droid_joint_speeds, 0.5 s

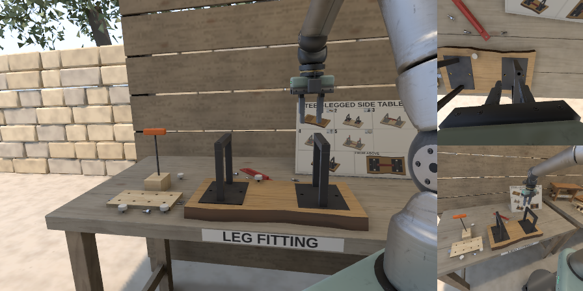R joints 14 21 -16 98 6 62 1, 488 -226 244, 0 0 -100, -55 -84 0, 36. Torso joints 509. Camera -85 379 355, 86 -45 -22, -47 -88 -4

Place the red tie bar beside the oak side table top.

[0.03, 0.64, 0.17, -0.75, 0.04, 0.11, -0.58, 0.67, 0.000]
